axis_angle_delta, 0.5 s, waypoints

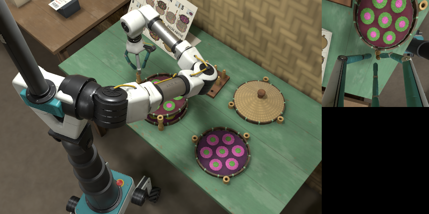R 458 -65 181, 0 0 -100, -86 51 0, 28, tips 0 -20 199, 18 11 199, -18 11 200. Base. Camera -456 -614 1494, 48 24 -84, 38 -92 -5

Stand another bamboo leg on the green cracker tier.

position: 15.7 -11.6 -5.9; rotation: -0.33 0.07 0.94 0.5; gripper: 2.9; thumb: 0.0 -0.1 0.0; index: 0.0 0.0 0.0; middle: -0.1 0.1 0.0
base: 0.0 0.0 0.0
